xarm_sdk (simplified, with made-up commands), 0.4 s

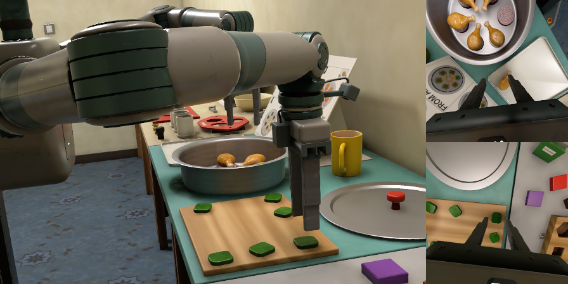R 522 -421 65, 0 0 -100, -5 -100 0, 52. L 578 177 107, 0 0 -100, -86 50 0, 64. Base. Camera 244 -1159 391, 17 96 -24, 98 -20 -7
right.set_servo_cartesian([521.8, -420.6, 65.2, -180.0, -0.1, -3.0])
right.set_gripper_position(343)
left.set_servo_cartesian([578.1, 177.1, 106.9, -179.7, -0.1, -120.3])
left.set_gripper_position(427)
base.move(0.0, 0.0, 0.0)

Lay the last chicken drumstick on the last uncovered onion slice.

right.set_servo_cartesian([521.9, -420.4, 65.1, -180.1, -0.1, -3.0])
left.set_servo_cartesian([582.2, 226.2, 81.7, -180.1, 0.2, -151.5])
